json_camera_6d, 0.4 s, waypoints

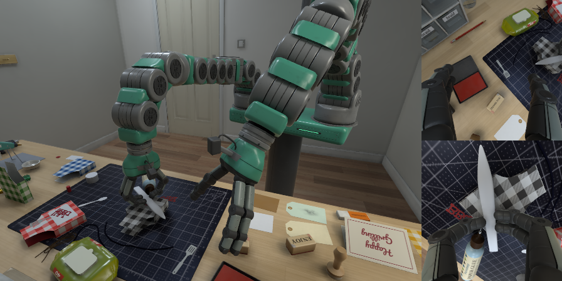R -176 164 589, -1 93 36, -79 22 -58, 12, tips 0 -18 130, 12 11 131, -12 12 130. L 0 135 392, -49 87 7, -42 -31 85, 126, tips 0 75 146, 12 -74 147, -12 -74 147. Camera 1171, -1 -92 -40
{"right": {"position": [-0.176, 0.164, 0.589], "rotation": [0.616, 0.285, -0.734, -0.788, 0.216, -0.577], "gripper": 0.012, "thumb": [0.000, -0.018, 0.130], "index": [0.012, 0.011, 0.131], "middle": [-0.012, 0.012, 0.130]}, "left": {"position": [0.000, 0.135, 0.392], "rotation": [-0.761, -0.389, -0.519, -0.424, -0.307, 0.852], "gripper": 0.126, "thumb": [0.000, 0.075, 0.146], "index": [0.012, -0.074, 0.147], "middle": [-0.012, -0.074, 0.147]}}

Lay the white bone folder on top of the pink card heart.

{"right": {"position": [-0.176, 0.165, 0.589], "rotation": [0.609, 0.290, -0.738, -0.793, 0.206, -0.574], "gripper": 0.000, "thumb": [0.000, -0.011, 0.126], "index": [0.012, 0.006, 0.128], "middle": [-0.012, 0.008, 0.128]}, "left": {"position": [0.000, 0.135, 0.392], "rotation": [-0.761, -0.389, -0.519, -0.424, -0.308, 0.852], "gripper": 0.126, "thumb": [0.000, 0.075, 0.146], "index": [0.012, -0.074, 0.147], "middle": [-0.012, -0.074, 0.147]}}
